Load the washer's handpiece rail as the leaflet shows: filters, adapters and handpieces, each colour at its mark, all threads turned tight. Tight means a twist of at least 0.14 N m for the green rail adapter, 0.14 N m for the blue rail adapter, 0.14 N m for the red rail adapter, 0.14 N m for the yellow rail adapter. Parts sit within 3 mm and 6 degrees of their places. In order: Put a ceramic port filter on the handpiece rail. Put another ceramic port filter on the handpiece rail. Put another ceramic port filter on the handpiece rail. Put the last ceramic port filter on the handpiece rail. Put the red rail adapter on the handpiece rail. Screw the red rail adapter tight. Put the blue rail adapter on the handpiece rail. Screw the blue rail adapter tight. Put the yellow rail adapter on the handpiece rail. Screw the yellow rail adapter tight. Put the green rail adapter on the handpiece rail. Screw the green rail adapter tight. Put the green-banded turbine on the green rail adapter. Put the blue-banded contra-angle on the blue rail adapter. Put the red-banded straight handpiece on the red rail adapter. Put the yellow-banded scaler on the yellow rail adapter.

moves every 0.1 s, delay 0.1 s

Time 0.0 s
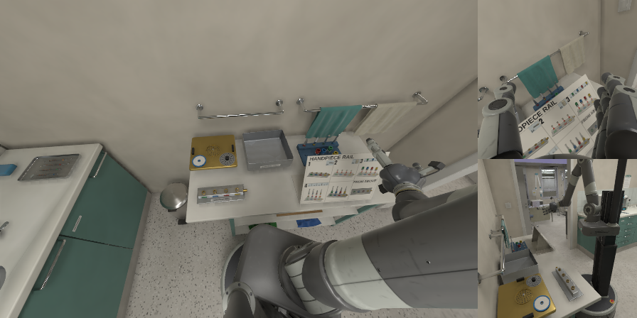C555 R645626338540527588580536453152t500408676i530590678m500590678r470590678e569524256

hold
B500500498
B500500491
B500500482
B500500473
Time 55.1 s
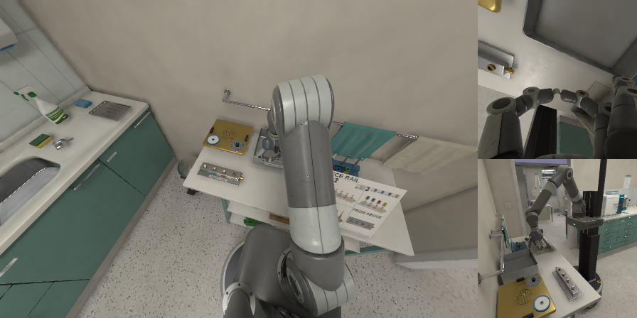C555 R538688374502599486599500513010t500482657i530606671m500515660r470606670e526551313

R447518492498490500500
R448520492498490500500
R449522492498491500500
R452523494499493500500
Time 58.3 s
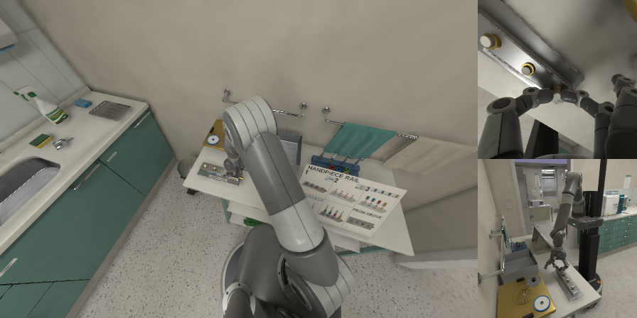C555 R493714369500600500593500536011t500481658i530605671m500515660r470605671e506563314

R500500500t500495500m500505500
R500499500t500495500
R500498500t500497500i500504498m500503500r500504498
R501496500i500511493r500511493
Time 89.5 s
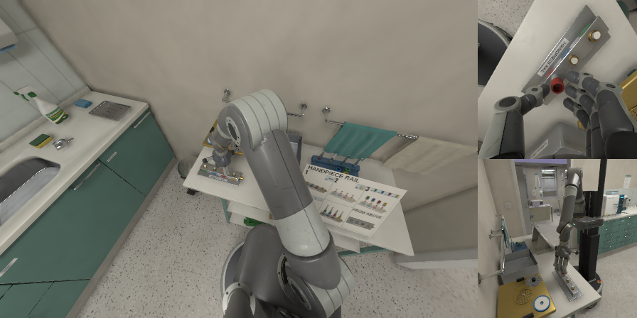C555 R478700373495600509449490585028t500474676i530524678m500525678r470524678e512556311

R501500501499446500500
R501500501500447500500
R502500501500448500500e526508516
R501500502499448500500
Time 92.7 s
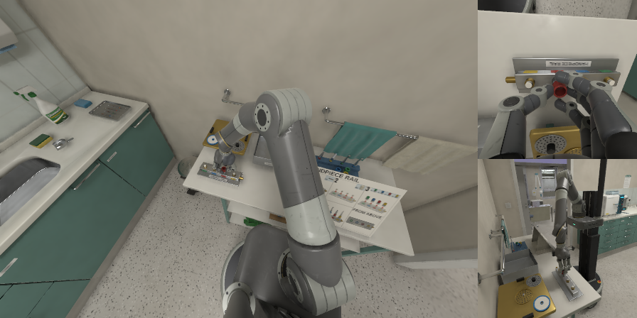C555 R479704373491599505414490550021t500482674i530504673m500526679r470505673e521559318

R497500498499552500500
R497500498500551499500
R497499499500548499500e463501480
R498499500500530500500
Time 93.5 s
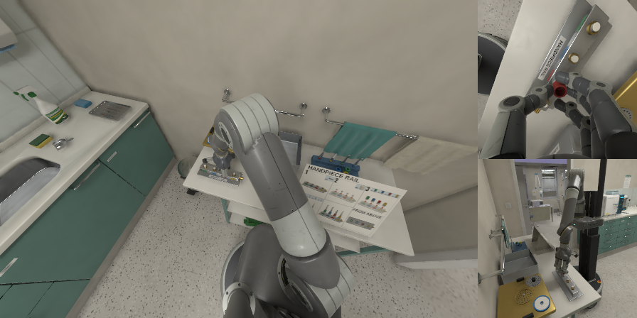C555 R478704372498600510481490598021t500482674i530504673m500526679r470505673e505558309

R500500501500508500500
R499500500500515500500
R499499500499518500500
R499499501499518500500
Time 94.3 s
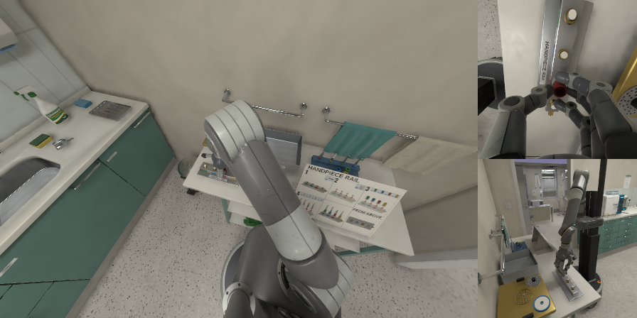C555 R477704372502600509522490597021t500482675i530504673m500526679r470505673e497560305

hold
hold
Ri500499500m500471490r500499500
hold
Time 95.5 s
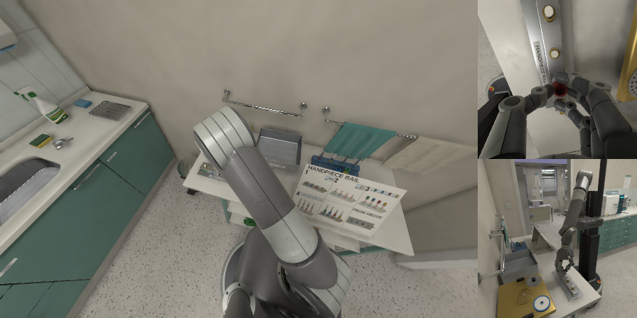C555 R477704372505600508552491585020t500483674i530503673m500527679r470504673e492562303

R500500501500504500500
R500500501
hold
R500500501500503500500t500514495m500479493
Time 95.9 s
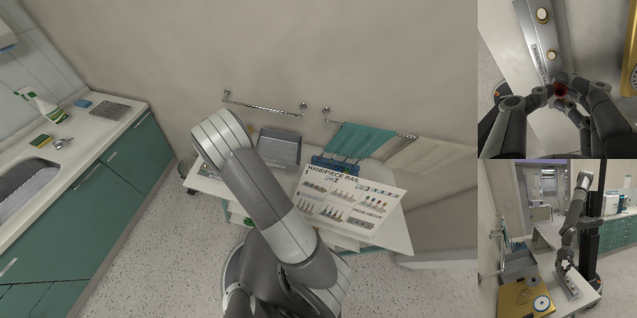C555 R477704372505600508554491584020t500483674i530503673m500527679r470504673e492562303

R500500501500513500500t500504499m500493499
R499500502500520500500t500499500i500501500m500501500r500501500
R500500501500514500500t500498500i500503500m500502500r500503500
Rt500497499i500504500m500503499r500504500
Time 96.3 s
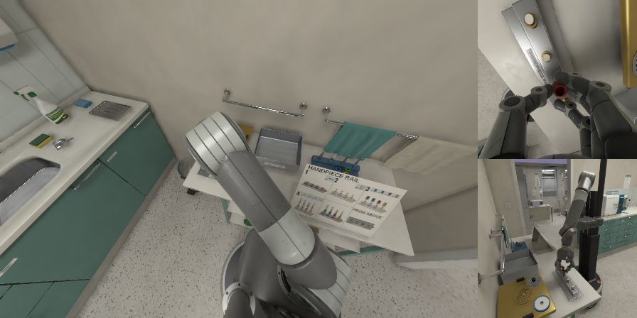C555 R477704372506600507570491571025t500480675i530504673m500529680r470505673e489564301

R501500500t500496500i500507501m500504500r500507501
R501498500t500489500i500518503m500506499r500517503
R501488500t500488501i500518504m500502499r500517504
R504478501500499500500t500493501i500515504m500498499r500515504
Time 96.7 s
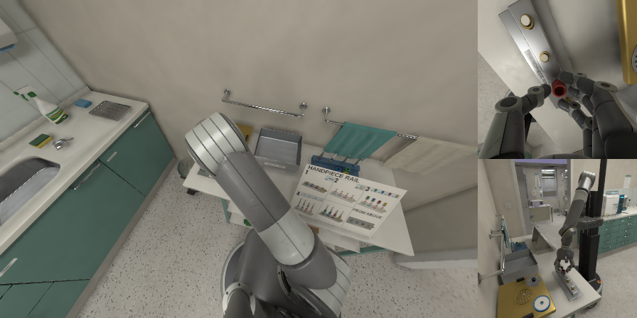C555 R477703372506600507570491571035t500474675i530515675m500533679r470516675e489563301

R514472504500497500500i500509502m500495499
R526471509499494500500i500505501r500505501
R538473513499491500500t500501500
R546475514500489500500
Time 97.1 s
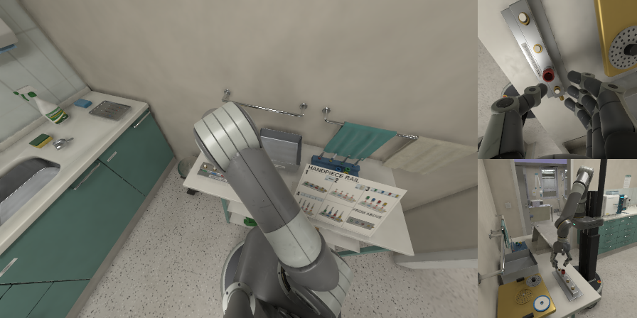C555 R488690376506600507563491577036t500469676i530527678m500529678r470527678e499554300

R550478513500488500500
R552480513500487500500
R552483512499486500500
R553485511499485499500
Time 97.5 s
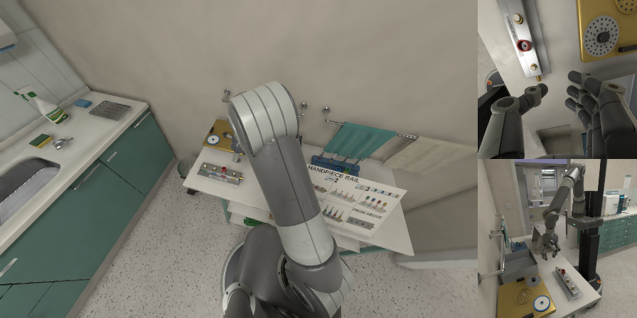C555 R510681382504600508547491588035t500470676i530528678m500528678r470528678e514546302

R554487510500485500500
R555488508500485500500
R556490506500485500500
R556491505500485500500
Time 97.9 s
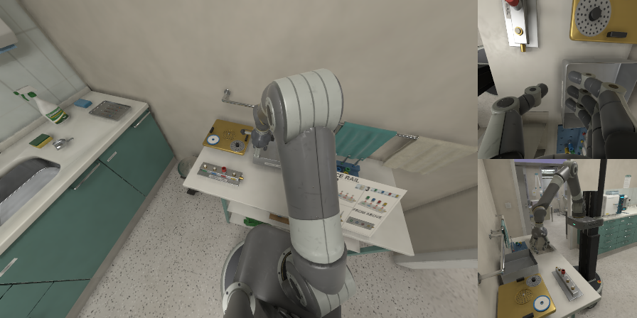C555 R534676386502600509525491596035t500470676i530528678m500528678r470528678e530543304

R556493504500486500500
R556494503500486500500e528499503
R557496501500487500500e528500503
R556498500500488500500
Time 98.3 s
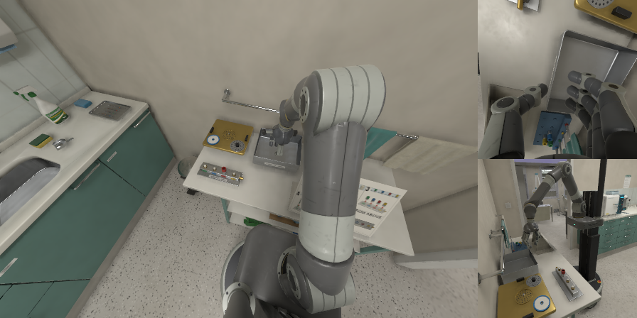C555 R559673387500600509503491600035t500470676i530528678m500528678r470528678e543542306

R557500498500489499500
R557501497500490500500
R556503496500494500500
R556505495500497500500
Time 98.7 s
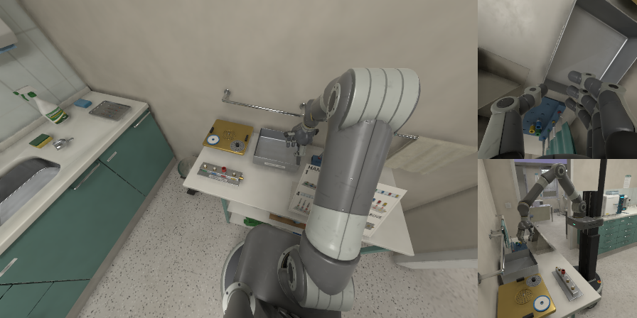C555 R581673386498600509490491599035t500470676i530528678m500528678r470528678e554543307

R555507493
R555508493
R555511491
R555512491
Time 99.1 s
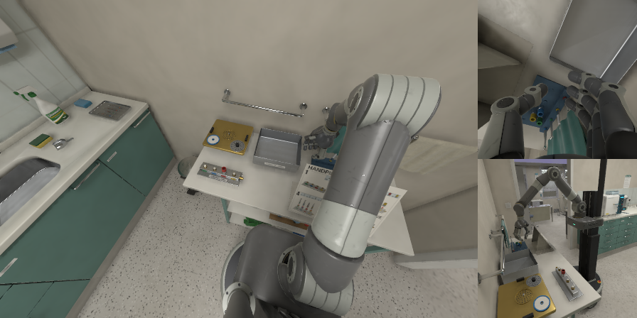C555 R608677382498600509488491599035t500470676i530528678m500528678r470528678e570548309

R554514491
R553516491
R552519492
R550521493
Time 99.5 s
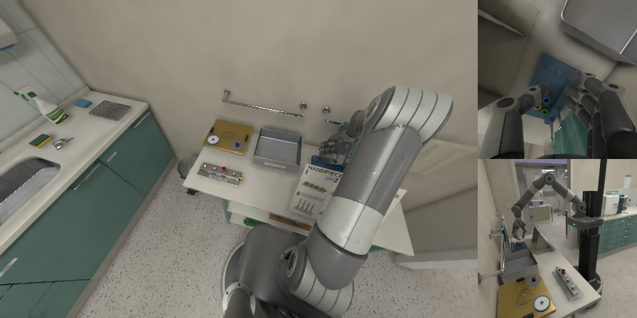C555 R629683379498600508488491599035t500470676i530528678m500528678r470528678e580554311

R547523493
R543524494501500499500e524526506
R535525496e520525506
R524524498
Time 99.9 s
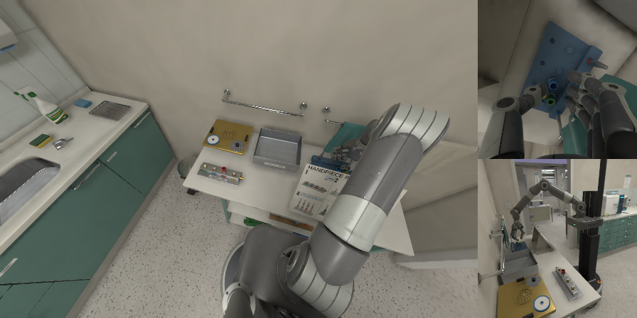C555 R649694376498600509488491599035t500470676i530528678m500528678r470528678e593565313

R513521499
R505517500
R501510500
hold
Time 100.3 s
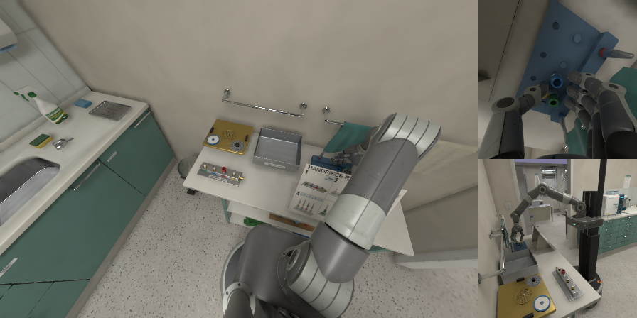C555 R654703376498600509488491599035t500470676i530528678m500528678r470528678e599574315

hold
hold
R499506500m500499500
R499513500
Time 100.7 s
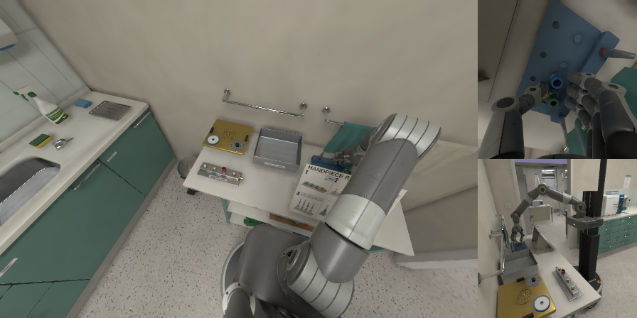C555 R654704376498600509488491599035t500470676i530528678m500528678r470528678e599574315

R500516499
R501515500
R500512500
R500508500
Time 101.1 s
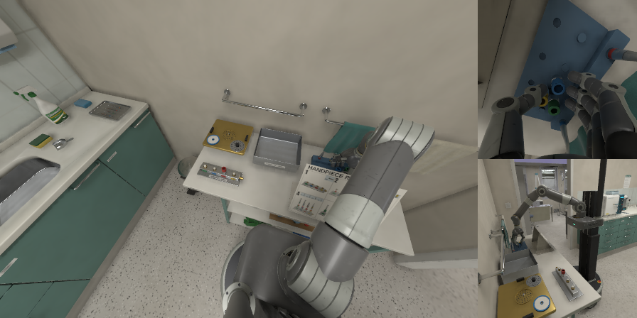C555 R654710376498600509488491599035t500470676i530528678m500528678r470528678e600577316

hold
R500501499
hold
hold
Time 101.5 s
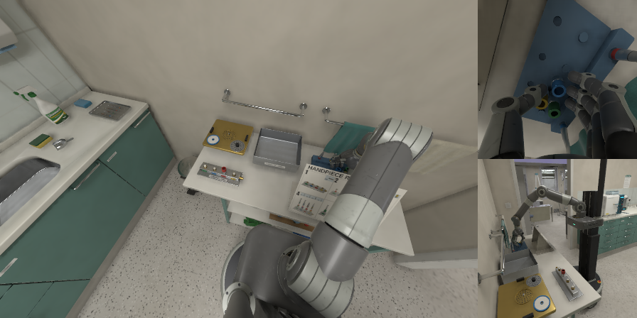C555 R654711376499600509488491599035t500470676i530528678m500528678r470528678e601579317

Rt500504500i500497500m500496500r500496500
Rt500505500i500496500m500495500r500495500
Rt500505500m500495500r500495500
Rt500505500i500496500m500495500r500495500
Rt500505500i500496500m500499500r500495500
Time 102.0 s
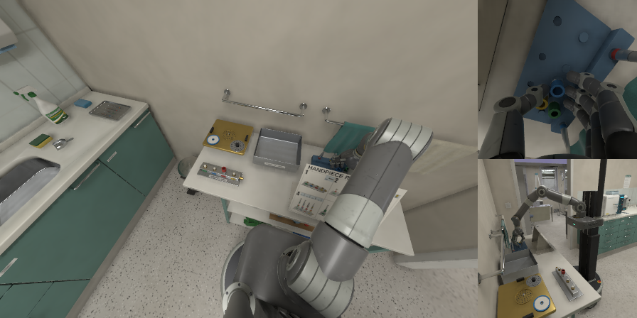C555 R654711376499600509488491599026t500474676i530524678m500524678r470523678e601579317

Rt500500499i500496500
Rt500502499i500501500m500498499r500500499
Rt500504498i500500499m500495498r500500499
Rt500508498i500499499m500494498r500498499
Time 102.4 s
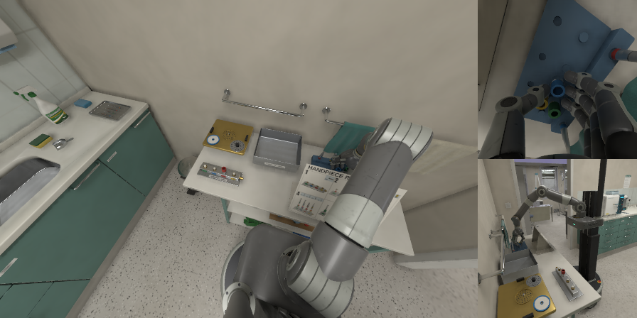C555 R654711376499600509488491599025t500475676i530521678m500524678r470520678e601579317

Rt500509497m500494498
R500498500t500508498i500498500
R500489500m500492498
R499478500r500499500
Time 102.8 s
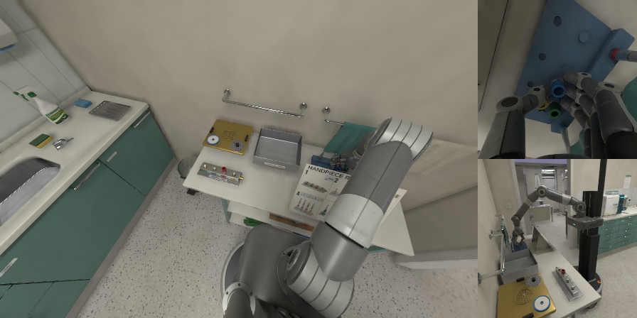C555 R654711376498600509488491599023t500478675i530520677m500525678r470518677e600577316

R496467501500497499500i500499500m500490498
R491461501500493500500r500499500
R478458503500488500500
R465460505500484500500
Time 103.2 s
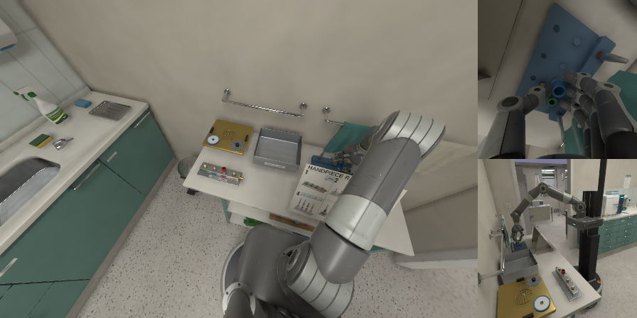C555 R651696376499600510481490598023t500478675i530519677m500525679r470517677e596566312

R454465507499481500500
R450470507499479500500
R447475506499477501500
R445479505499476501500
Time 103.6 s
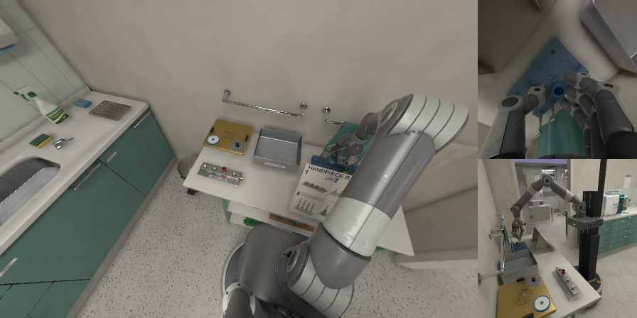C555 R631681379496600509453490588023t500478675i530519677m500525679r470517677e585553307

R444482506499475501500
R443485506499474500500
R443488505499473500500e479487496
R442490504500472501500e480489497
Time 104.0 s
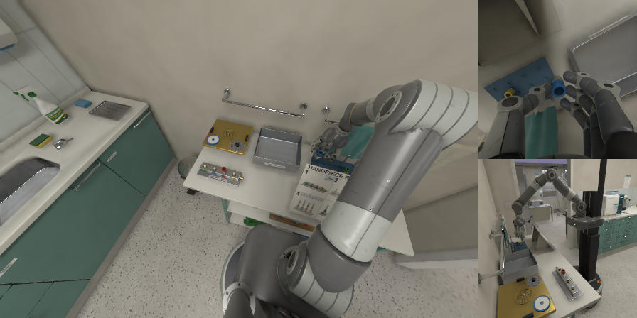C555 R606674381494600506423491563023t500478675i530519677m500525679r470517677e576546304

R442492504500471501500e483492497
R442494503499471500500
R442496503499471500500
R441498503500471501500
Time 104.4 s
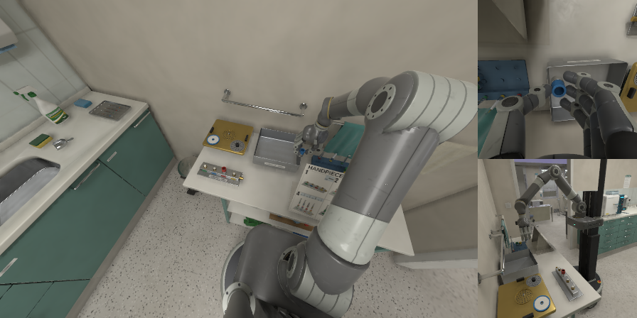C555 R584670382492600503405491529023t500478675i530519677m500525679r470517677e570543303

R442499502500470501500
R442500501500470500500i500499500m500489497r500499500
R441503501499470500500
R442505501499471501500
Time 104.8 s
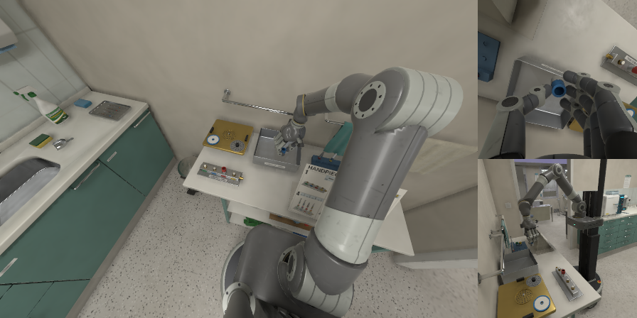C555 R555670383491600498403491478023t500478675i530518677m500524679r470516677e562543305

R442506500500471501500
R443506500501471500500
R441508499500471500500
R442510499500472500500
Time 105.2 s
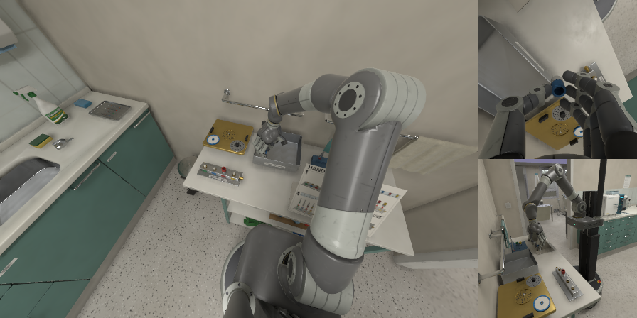C555 R532672383493600495419491442023t500478675i530518677m500524679r470516677e557545309

R443511499500473501500
R443512497500474501500
R443513497500475500500
R443515497501476500500e470518515
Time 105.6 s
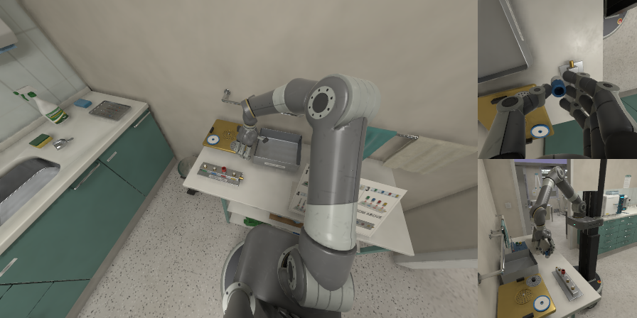C555 R504678382496600491454490412023t500478675i530518677m500524679r470516677e546554319

R444517496501477500500e468519514
R445518495500478501500
R447519496500480501500
R452520496501483500500
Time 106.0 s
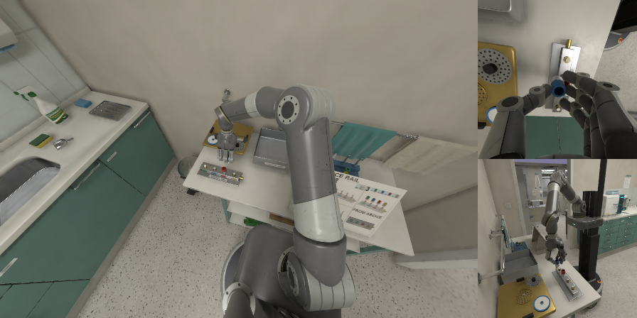C555 R482685380499599490483490402023t500478675i530518677m500524679r470516677e535561324

R459520496501486500500
R467519496501489501500
R479518498501494501500
R489516499
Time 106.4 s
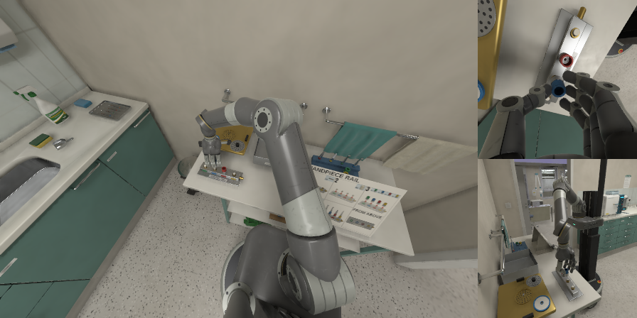C555 R462695378501600490507490401023t500478675i530518677m500524679r470516677e522573328

R496509499500499501500
hold
R501500500
Rt500506499m500488496
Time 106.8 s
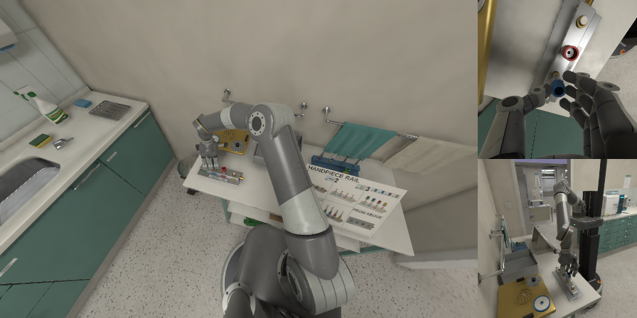C555 R461698378500600490508490401023t500478675i530518677m500524679r470516677e521575329

hold
R504501501
R507503501
R505505501
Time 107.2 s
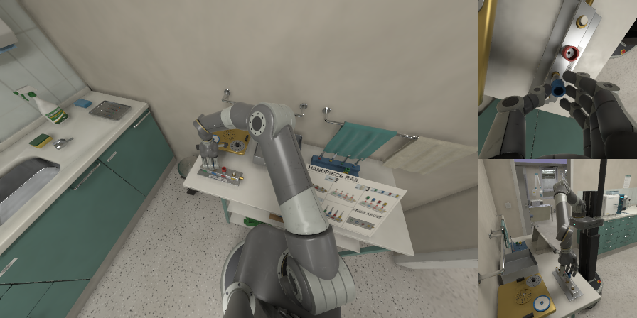C555 R462699379500600490508491401023t500478676i530518677m500524679r470516677e522575330

R501506500
R500507500500500499500
R500506500t500506498m500489497
R500505500
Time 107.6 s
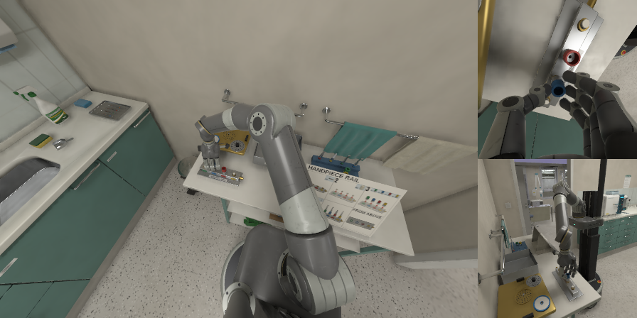C555 R462702379501600490508490401023t500478676i530518677m500524679r470516677e521577330

R501505500m500490497
R501505500
hold
Ri500499500m500487496
